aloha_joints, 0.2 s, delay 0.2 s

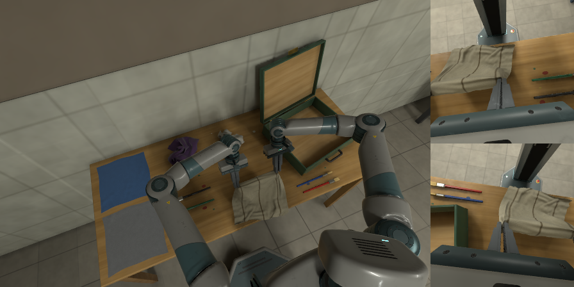R joints 86 40 -100 101 102 -87 61, 519 -211 111, -33 0 -94, 1 100 0, 7. L joints 82 17 -94 91 101 -89 74, 521 17 111, -34 0 -94, 0 100 0, 2. Torso joints 743. Base. Camera 139 231 1168, 52 -16 -84, -36 -93 -4
[1.434, 0.291, -1.645, 1.585, 1.769, -1.557, 1.286, 0.02, 1.506, 0.690, -1.749, 1.767, 1.775, -1.527, 1.060, 0.06, 0.743, 0.000, 0.000, 0.000]

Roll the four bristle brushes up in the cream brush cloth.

[1.386, 0.226, -1.677, 1.340, 1.669, -1.503, 1.105, 0.02, 1.446, 0.601, -1.769, 1.526, 1.689, -1.455, 0.906, 0.05, 0.742, 0.000, 0.000, 0.000]
